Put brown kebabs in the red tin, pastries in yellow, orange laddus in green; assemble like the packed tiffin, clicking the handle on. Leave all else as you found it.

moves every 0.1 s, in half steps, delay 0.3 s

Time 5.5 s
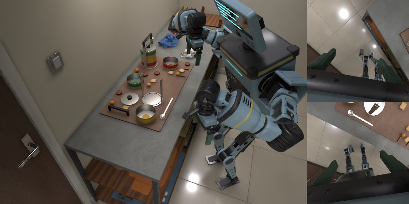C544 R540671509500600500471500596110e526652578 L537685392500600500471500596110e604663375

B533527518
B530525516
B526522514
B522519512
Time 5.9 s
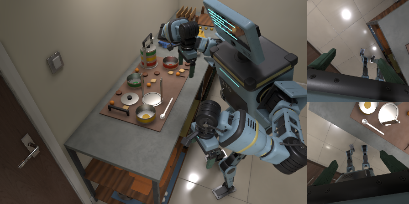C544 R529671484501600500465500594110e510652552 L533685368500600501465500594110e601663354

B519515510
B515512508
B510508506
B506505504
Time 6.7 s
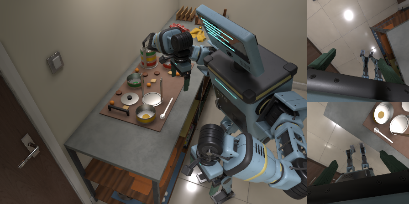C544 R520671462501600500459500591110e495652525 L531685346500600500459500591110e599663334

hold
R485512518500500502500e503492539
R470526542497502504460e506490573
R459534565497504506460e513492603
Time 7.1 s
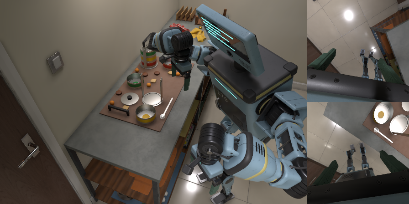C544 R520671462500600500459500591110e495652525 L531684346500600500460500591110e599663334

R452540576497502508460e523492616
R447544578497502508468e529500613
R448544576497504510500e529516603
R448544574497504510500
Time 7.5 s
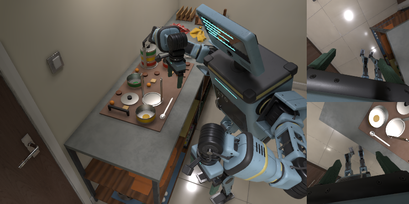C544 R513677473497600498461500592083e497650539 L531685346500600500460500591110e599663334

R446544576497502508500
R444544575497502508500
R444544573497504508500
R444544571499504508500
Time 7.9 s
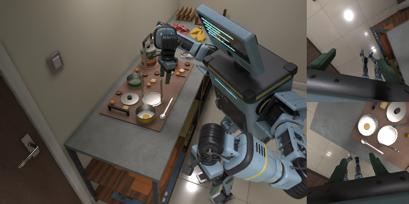C544 R501687489490599496463501593058e503654562 L531684346500600500460500591110e599663334

R440544571499504510500
R438546570497502510500e545532558
R438546569497502508500
R437544566497504508500
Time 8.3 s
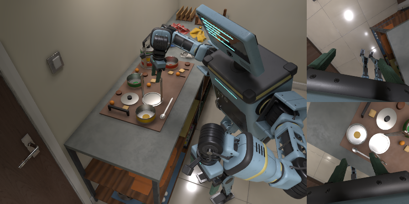C544 R489697506484599494465500594058e510666579 L531684346500600500460500591110e599663334

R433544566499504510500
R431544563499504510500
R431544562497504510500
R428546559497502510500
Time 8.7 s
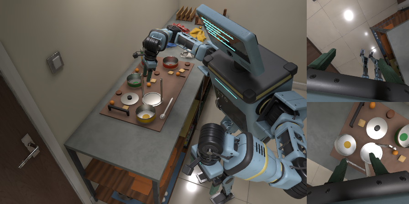C544 R475707521478597492468501595058e519673590 L531684346500600500460500591110e599663334

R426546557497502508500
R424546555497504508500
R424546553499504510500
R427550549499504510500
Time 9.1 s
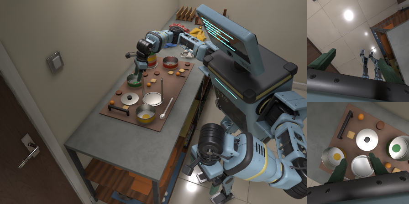C544 R459717535472595490469500595058e525677595 L531684346500600500460500591110e599663334

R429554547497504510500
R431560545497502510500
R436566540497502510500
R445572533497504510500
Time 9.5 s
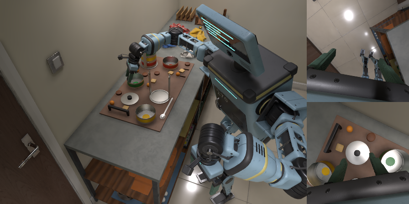C544 R443728547466593490472500596058e525680595 L531684346500600500460500591110e599663334

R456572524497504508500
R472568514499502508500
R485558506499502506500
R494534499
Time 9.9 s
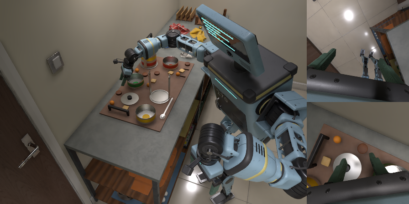C544 R430743556459591489474500597058e522682593 L531684346500600500460500591110e599663334

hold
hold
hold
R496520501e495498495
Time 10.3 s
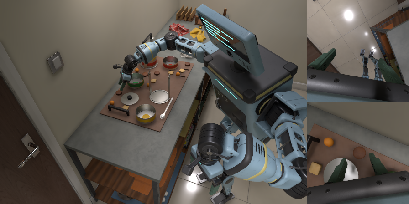C544 R427753557456589489475500597058e520685591 L531684346500600500460500591110e599663334

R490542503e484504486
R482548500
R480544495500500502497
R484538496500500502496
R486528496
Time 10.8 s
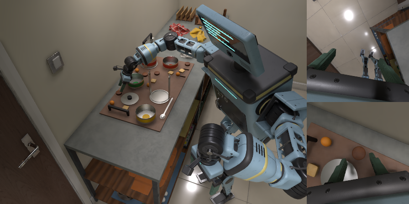C544 R426758558456589489475500597058e518686589 L531685346500600500460500591110e599663334

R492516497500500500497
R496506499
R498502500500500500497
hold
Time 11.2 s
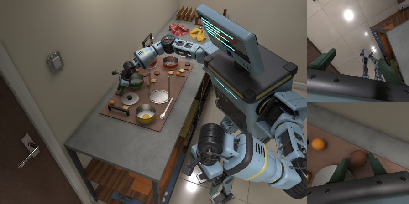C544 R422766557456589489476500597054e514689585 L531685346500600500460500591110e599663334

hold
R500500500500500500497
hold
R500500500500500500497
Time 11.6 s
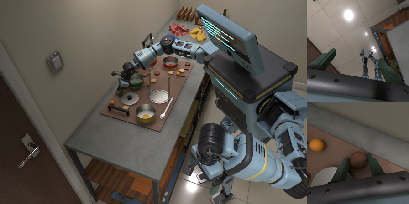C544 R422767557456589489476500597048e514689584 L531684346500600500460500591110e599663334

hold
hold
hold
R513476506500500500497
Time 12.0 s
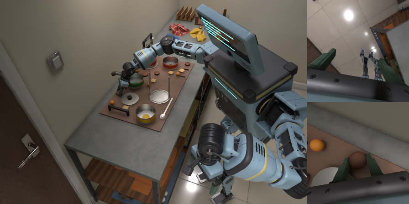C544 R422767557456589489476500597043e514689584 L531684346500600500460500591110e599663334

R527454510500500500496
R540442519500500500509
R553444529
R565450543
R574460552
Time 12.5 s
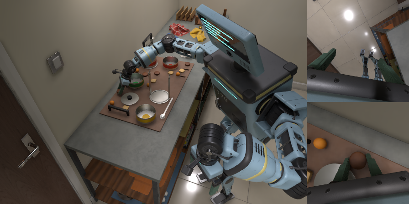C544 R424762558455589489476500597041e517687588 L531685346500600500460500591110e599663334

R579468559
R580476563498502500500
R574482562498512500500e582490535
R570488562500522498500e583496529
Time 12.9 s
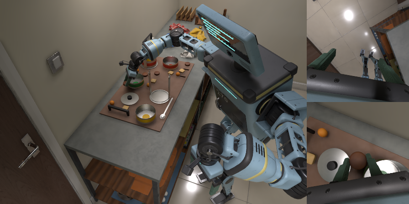C544 R438751566455589489475499597042e532683599 L531685346500600500460500591110e599663334

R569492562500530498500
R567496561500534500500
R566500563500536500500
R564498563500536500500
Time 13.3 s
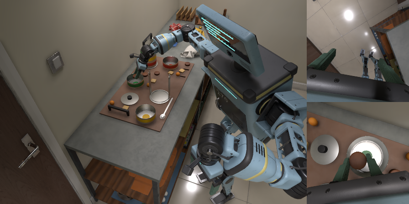C544 R455747580455589493484500599042e551680607 L531684346500600500460500591110e599663334

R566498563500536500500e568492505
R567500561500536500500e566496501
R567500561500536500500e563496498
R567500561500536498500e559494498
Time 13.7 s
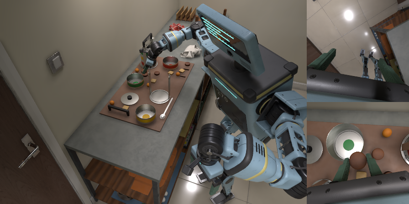C544 R470746594454589505511500599042e567677610 L531685346500600500460500591110e599663334

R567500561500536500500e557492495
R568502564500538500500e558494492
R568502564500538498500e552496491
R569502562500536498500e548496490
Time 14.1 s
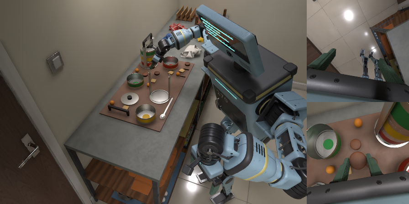C544 R485746608458589517538500592042e581676610 L531684346500600500460500591110e599663334

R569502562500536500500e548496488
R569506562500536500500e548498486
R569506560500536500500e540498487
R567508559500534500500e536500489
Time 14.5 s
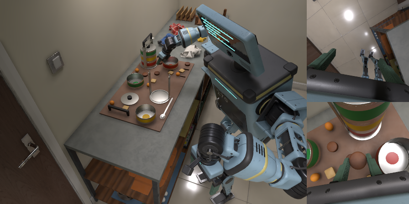C544 R500746621465589528563500578042e593675608 L531684346500600500460500591110e599663334

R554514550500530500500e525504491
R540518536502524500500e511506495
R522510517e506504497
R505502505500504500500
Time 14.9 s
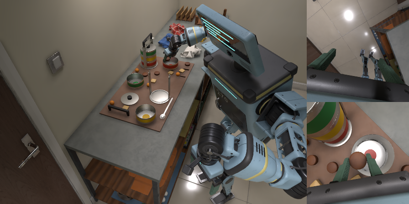C544 R516748635473589537581501558042e603675605 L531684346500600500460500591110e599663334

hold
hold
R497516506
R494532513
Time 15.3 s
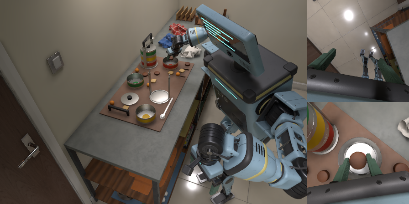C544 R521750639478589540587500548042e605676605 L531684346500600500460500591110e599663334

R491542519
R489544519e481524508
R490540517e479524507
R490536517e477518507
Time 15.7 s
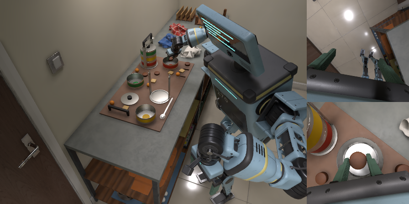C544 R521754641478589540587500548042e603677605 L531684346500600500460500591110e599663334

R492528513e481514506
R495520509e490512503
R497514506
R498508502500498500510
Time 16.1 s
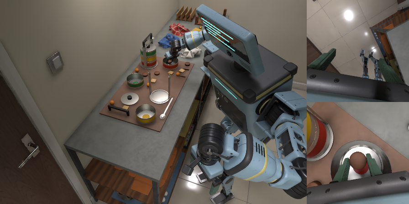C544 R518763645478589540588500548042e598681607 L531685346500600500460500591110e599663334

R500502502500500500509
hold
hold
hold
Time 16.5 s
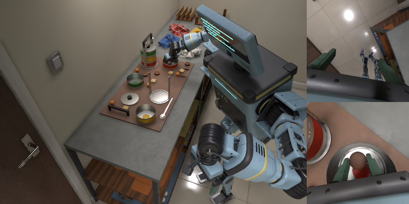C544 R517766646477589540587500549049e596683608 L531684346500600500460500591110e599663334

hold
R506478489
R511456479
R518442474498502498500e527474492
R520438472494506497500e530474490
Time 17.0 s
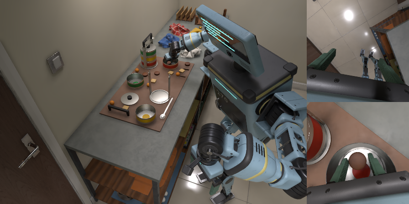C544 R518766646478589540587500548051e596683608 L531684346500600500460500591110e599663334

R527446477491512495500e528474490
R539460483487518492507
R552470491483520492500
R563480498479522493500
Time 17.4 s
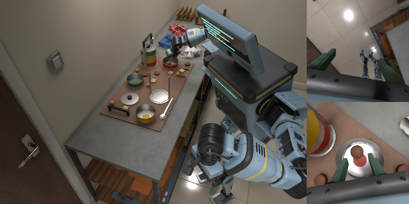C544 R522753640480590538589500546051e602677606 L531684346500600500460500591110e599663334

R568488503479524493500e532492484
R572496506479526493500e526486485
R570504507479524493500e506438487
R567508509478522495500e483404490
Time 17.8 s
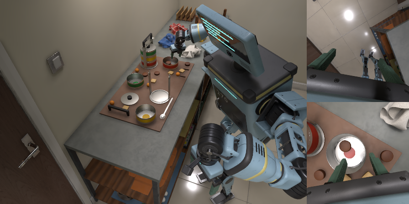C544 R534747639491596527595500531058e608672603 L531685346500600500460500591110e599663334

R563512508478524497500e479424491
R559520508480524497500e489464494
R544528504482520498500e488490500
R524530501486516500500e483496508
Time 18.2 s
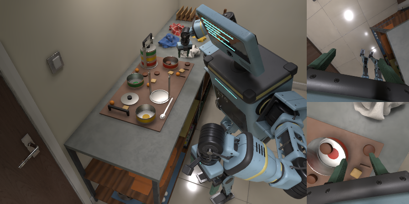C544 R549747640498599512599500513058e610660600 L531684346500600500460500591110e599663334

R510520499492508499500e485498506
Re494498503
R500502498
hold
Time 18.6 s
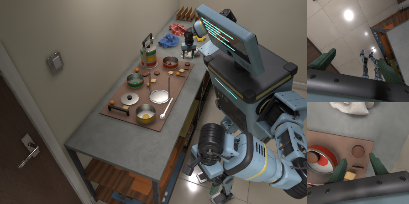C544 R557753641500600500600500499058e606656600 L531684346500600500460500591110e599663334

R500500500500500500500
hold
R500508500
R498528500e481502508
R498544500e470504512
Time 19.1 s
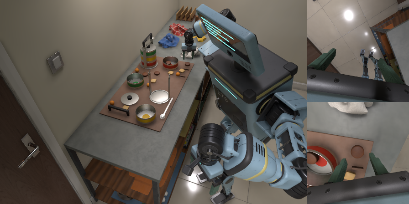C544 R557753641500600500600500499058e605655600 L531685346500600500460500591110e599663334

R498550500e474514515
R498546500500500500497
R500538500
R502526500500500500497
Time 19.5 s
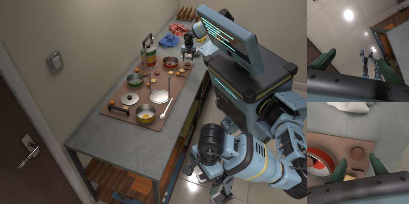C544 R557759641500600500600500499058e602656602 L531685346500600500460500591110e599663334

R500514500
R500506500500500500497
R500502500
hold
